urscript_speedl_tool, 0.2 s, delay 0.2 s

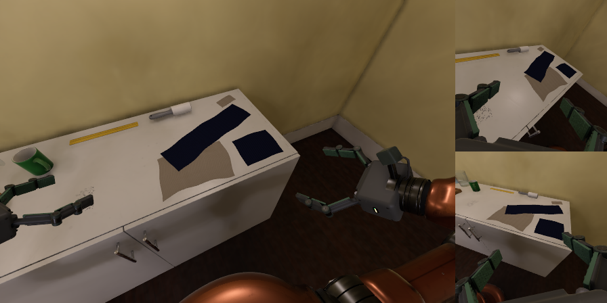R 220 407 263, -53 58 62, 59 -27 76, 138. L -397 424 228, 37 53 76, 91 -6 -41, 138. Camera 1508, 0 77 64, 100 0 0

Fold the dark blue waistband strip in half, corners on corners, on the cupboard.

speedl(in_tool([-0.084, -0.027, 0.068, 0.03, -0.03, 0.02]), a=5) # right
rq_move(0) # right
speedl(in_tool([-0.090, -0.008, 0.062, 0.00, 0.00, 0.00]), a=5) # left
rq_move(0) # left
